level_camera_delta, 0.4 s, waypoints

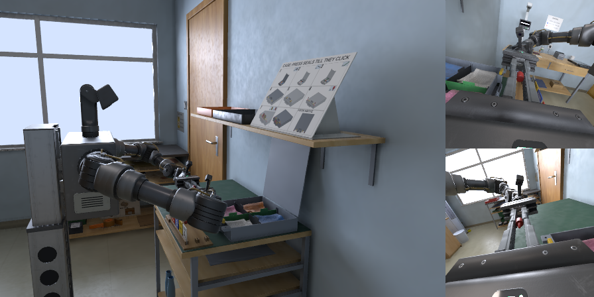R -122 431 1407, -37 0 93, 93 0 37, 20. L -132 431 1432, 37 0 -93, -93 0 -37, 14. Base. Camera 1381, 0 17 99, 100 -1 0

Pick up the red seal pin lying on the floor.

R502500495500500500524 L499500503500500500495 B500500500
